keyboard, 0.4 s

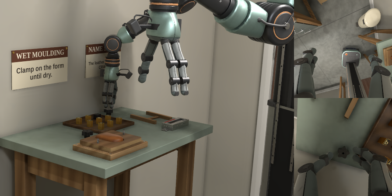R -125 417 1912, 0 100 0, -19 0 -98, 48, tips 0 -33 145, 12 32 146, -12 32 147. L 36 174 1019, 0 100 0, -51 0 86, 126, tips 0 75 145, 12 -74 147, -12 -74 147. Base. Camera 469, 1 20 98, 100 -5 0

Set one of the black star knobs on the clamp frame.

R> a4 f22 w3 x16 thumb 0 6 0 index 0 -6 0 middle 0 -6 0
